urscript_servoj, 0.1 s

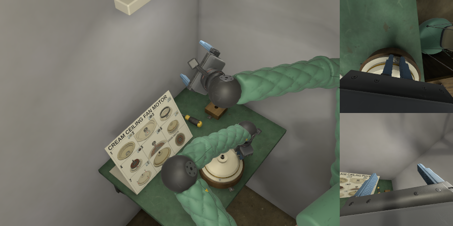R joints 157 14 -102 83 -99 95 -151, 661 38 1616, 89 -35 -31, -2 -69 72, 110. L joints 131 6 -117 115 -57 58 156, 540 -167 929, 0 0 -100, -92 40 0, 18. Torso joints 500. Camera 117 604 2392, 46 -39 -80, -68 -73 -4
servoj([2.7395, 0.2362, -1.7864, 1.4547, -1.7323, 1.6652, -2.6400]) # right
rq_move(0) # right
servoj([2.2866, 0.1022, -2.0493, 2.0060, -0.9921, 1.0036, 2.7162]) # left
rq_move(214) # left
set_torso([0.500])

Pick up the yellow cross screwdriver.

servoj([2.2939, 0.1070, -2.0404, 2.0033, -0.9820, 1.0155, 2.7108]) # left
